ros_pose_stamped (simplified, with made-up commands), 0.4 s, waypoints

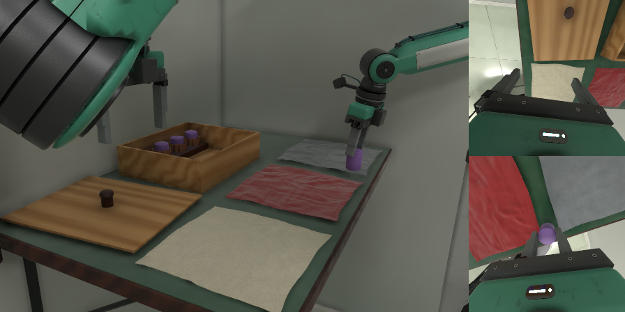R 202 -308 76, 18 -1 -98, -8 -100 0, 37. L 406 216 207, 0 0 -100, 0 -100 0, 110. Base. Camera -95 666 371, 53 -79 -31, -83 -56 1
right_pose: {position: {x: 0.2018, y: -0.3081, z: 0.0764}, orientation: {x: 0.995, y: -0.039, z: 0.089, w: 0.002}}
right_gripper: {position: 0.0369}
left_pose: {position: {x: 0.4064, y: 0.2160, z: 0.2066}, orientation: {x: 1.000, y: 0.000, z: -0.001, w: 0.000}}
left_gripper: {position: 0.1100}
base: {forward: 0.0000, left: 0.0000, turn_left: 0.000}

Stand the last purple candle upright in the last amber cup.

right_pose: {position: {x: 0.3203, y: -0.2497, z: 0.1290}, orientation: {x: 0.995, y: 0.047, z: 0.087, w: -0.008}}
right_gripper: {position: 0.0349}
left_pose: {position: {x: 0.4068, y: 0.2160, z: 0.2064}, orientation: {x: 1.000, y: 0.000, z: -0.001, w: 0.001}}
base: {forward: 0.0001, left: 0.0002, turn_left: 0.000}
